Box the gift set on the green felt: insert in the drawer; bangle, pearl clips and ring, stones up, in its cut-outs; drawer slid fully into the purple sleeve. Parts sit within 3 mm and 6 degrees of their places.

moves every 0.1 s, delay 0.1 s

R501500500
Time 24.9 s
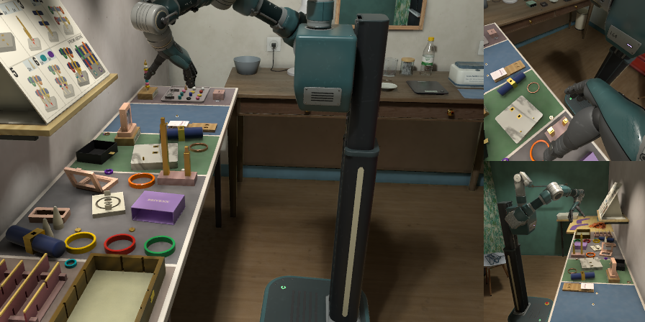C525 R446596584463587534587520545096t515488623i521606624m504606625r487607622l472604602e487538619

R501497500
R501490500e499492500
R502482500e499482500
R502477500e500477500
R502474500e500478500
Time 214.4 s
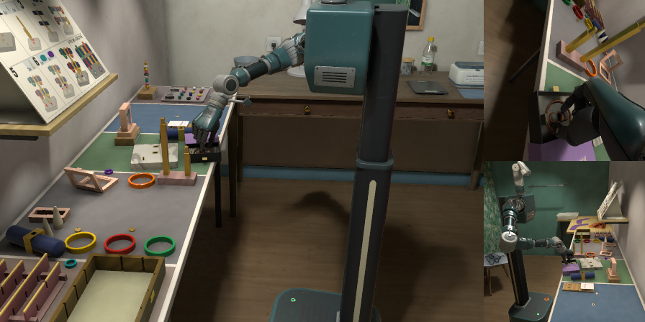C525 R468671634486599509453501412012t515528624i515566626m506544574r490540566l479539559e549601696

hold
R501500498
Ri500500501
R501499499
R501499501
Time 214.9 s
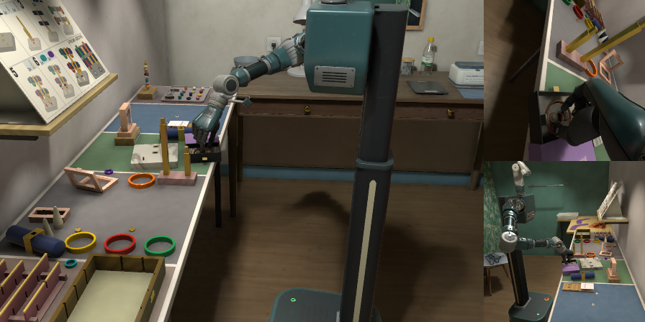C525 R468672634486599509453502412013t515528624i515567625m506544574r490540566l479539559e549601696

hold
hold
hold
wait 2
R501500497i499499499
R499499496
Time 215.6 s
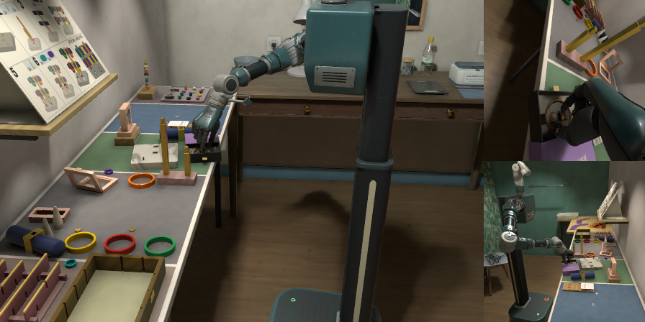C525 R468671634486599509453501412013t515528624i515567626m506544574r490540566l479539559e550601696

R490496496
R481493498
R485494499
hold
hold
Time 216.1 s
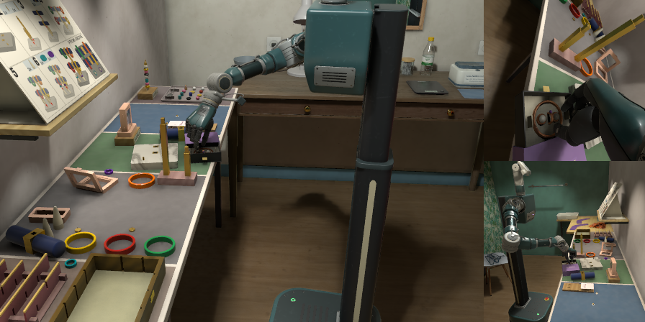C525 R463670633486599509453502412012t515528624i515566625m506544574r490540566l479539559e545602694

hold
R507502498
R513505497
R516507496
R514507497
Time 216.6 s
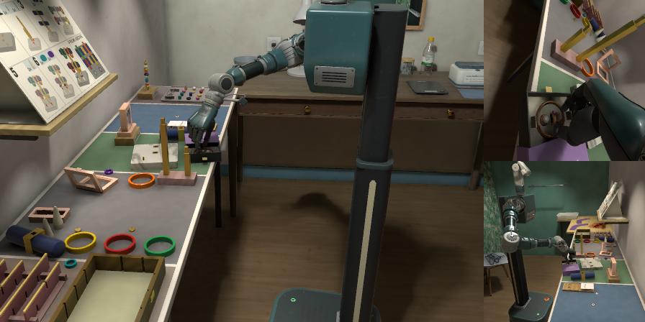C525 R465671633486599509453501412012t515528624i515566625m506544574r490540566l479539559e547602695

R508505501
R502501505
R500498505
R500498503
R500499502i500500501
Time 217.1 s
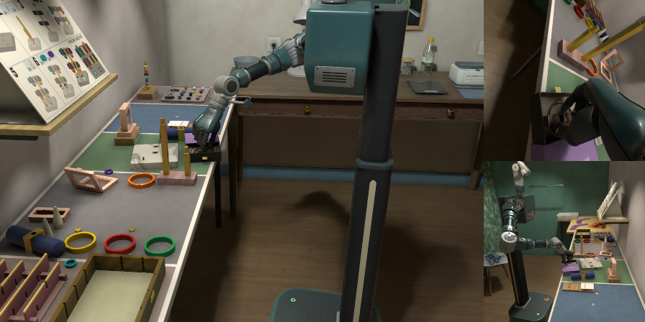C525 R469672634486599509453501412012t515528624i515566625m506544574r490540566l479539559e550601696

R500499501
hold
hold
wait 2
Ri500499499
hold
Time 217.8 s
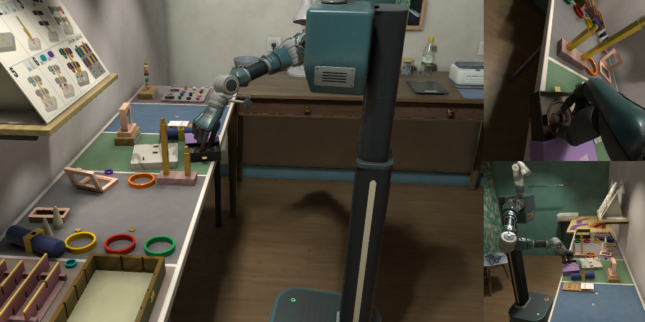C525 R469672635486599509453501412013t515528624i515567626m506544574r490540566l479539559e550601696

Ri500499499
Ri500499500
hold
hold
hold
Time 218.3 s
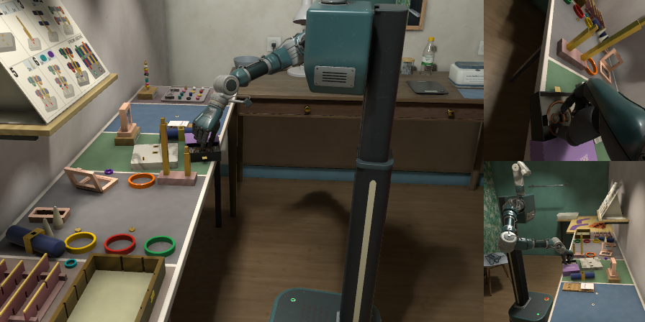C525 R469672635486599509453501412012t515528624i515566625m506544574r490540566l479539559e550601696

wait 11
Ri499500500
hold
hold
hold
hold
hold
hold
hold
Ri500500501
hold
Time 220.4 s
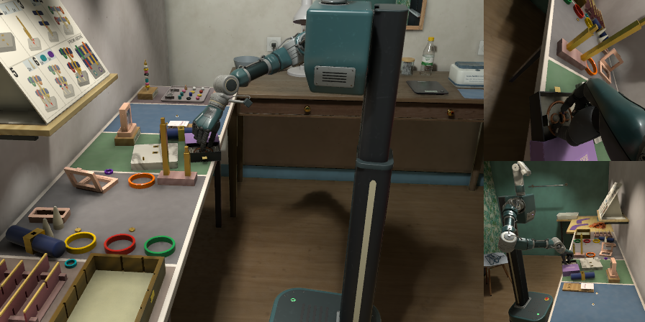C525 R469672635486599509453501412012t515528624i515566625m506544574r490540566l479539559e550601696

Ri500499500
hold
R501500500i500499499
R501500499
R501500498
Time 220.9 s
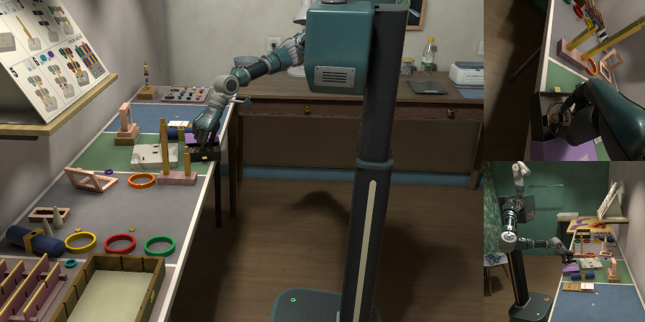C525 R469672635486599509453501412012t515528624i515566626m506544574r490540566l479539559e550601696

R501499498
R500498500
R500498501i500501500
R500499501
hold
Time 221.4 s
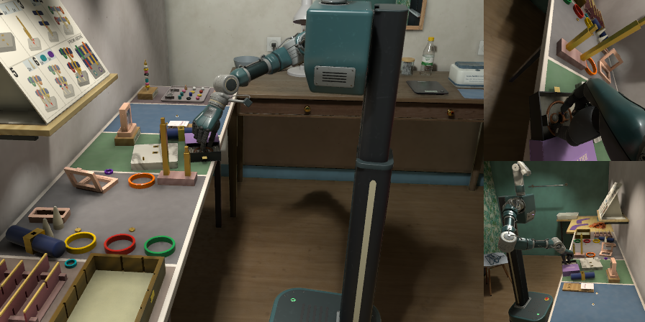C525 R469672635486599509453501412012t515528624i515566625m506544574r490540566l479539559e550600696

hold
hold
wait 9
Ri499499500
hold
hold
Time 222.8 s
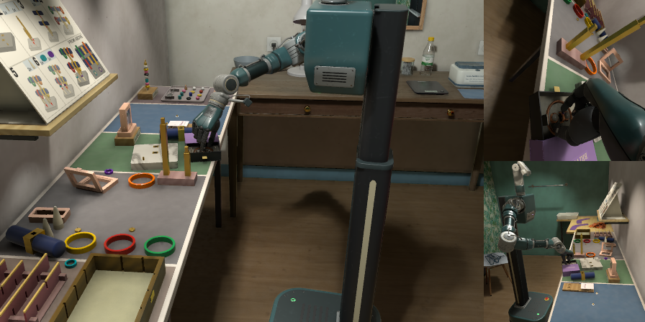C525 R468672636486599509453501412012t515528624i515566625m506544574r490540566l479539559e550600696

hold
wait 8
Ri501500500
Ri501500500
hold
Ri499500500
